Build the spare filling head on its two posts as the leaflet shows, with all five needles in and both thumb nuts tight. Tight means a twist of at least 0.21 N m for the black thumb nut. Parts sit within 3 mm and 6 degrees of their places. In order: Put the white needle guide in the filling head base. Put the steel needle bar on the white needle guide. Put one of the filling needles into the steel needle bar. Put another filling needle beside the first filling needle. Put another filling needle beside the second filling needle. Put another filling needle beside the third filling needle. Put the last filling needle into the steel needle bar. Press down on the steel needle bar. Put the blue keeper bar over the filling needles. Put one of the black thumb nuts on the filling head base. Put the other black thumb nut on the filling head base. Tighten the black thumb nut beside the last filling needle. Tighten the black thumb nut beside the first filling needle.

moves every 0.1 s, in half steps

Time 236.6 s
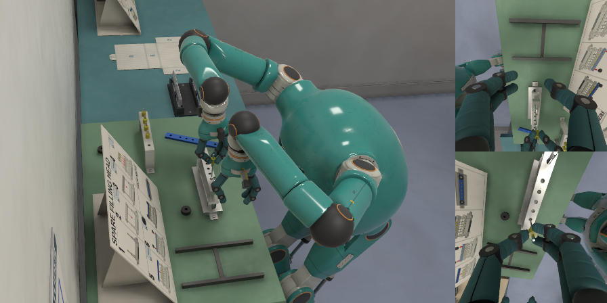C541 R510760538504600504584495554002t500489645i512509647m488508646e492711608 L525755496500600500402500481042t500530646i512471647m488471647e572716441

R500554500
R500544500
R500536500
R501532502
R500534500
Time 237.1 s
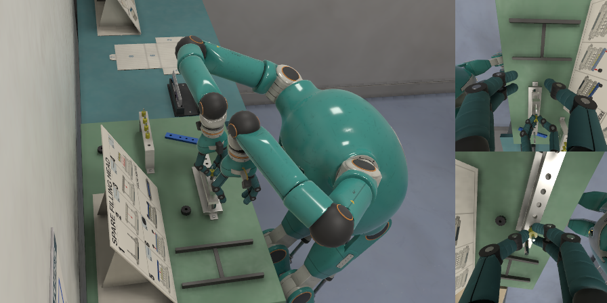C541 R510771538504600503584495554002t500489645i512509647m488508646e489717608 L525755496500600500402500481042t500530646i512471647m488471647e572716441

R500532500
R500520500
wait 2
Rt500505498i500494498m500496499
Rt500502499i500498499m500499499
Rt500499500i500501500m500501500
R500496500t500498500i500502500m500502500
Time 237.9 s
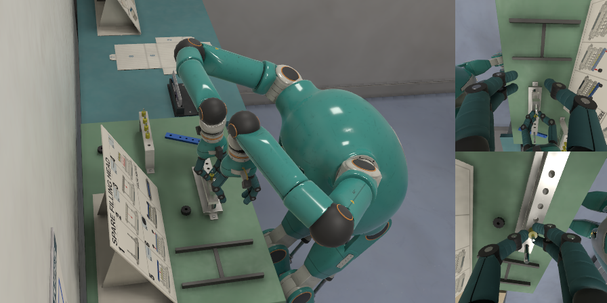C541 R510774538504600503584495554004t500488645i512510647m488509646e488719608 L525755496500600500402500481042t500530646i512471647m488471647e572716441

R500478500t500497500i500504500m500504500
R498458504t500496500i500505500m500505500
R476450522499500503500t500492500i500509500m500510500e508472525
R451454542t500494500i500507500m500508500
R432472558i500504500
